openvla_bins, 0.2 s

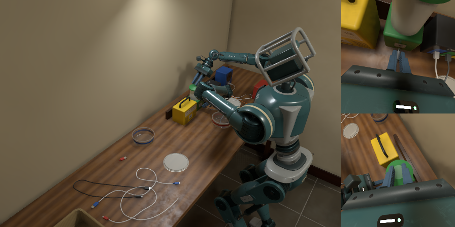R 155 -192 1830, -55 83 8, -61 -47 64, 20. L 220 -53 1869, -53 37 76, 61 -46 65, 9. Base. Camera 1087, 0 -81 -58

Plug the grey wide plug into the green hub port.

128 128 128 128 128 128 46 124 126 131 128 128 128 0 128 128 128
